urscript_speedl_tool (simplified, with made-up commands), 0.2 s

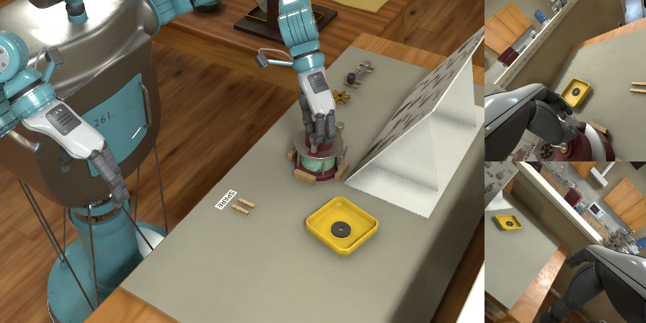R -247 630 640, 0 100 0, 83 0 -55, 96, tips 15 -12 123, 21 106 124, 4 106 125. L 127 808 944, 0 100 0, -45 0 89, 23, tips 15 -27 124, 23 -65 125, 6 -66 125. Base. Camera 944, -2 68 73, 100 3 0

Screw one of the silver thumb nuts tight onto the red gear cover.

right: speedl(in_tool([0.000, 0.000, 0.000, 0.00, 0.00, 0.00]), a=5)
right: rq_move(0)
right: set_thumb([0.000, 0.000, 0.000])
right: set_index([0.000, 0.000, 0.000])
right: set_middle([0.000, 0.000, 0.000])
left: speedl(in_tool([0.001, 0.003, -0.001, 0.01, 0.00, -1.77]), a=5)
left: rq_move(192)
left: set_thumb([0.000, 0.000, 0.000])
left: set_index([0.000, -0.011, 0.000])
left: set_middle([0.000, 0.000, 0.000])
set_base([0.000, 0.000, 0.00])
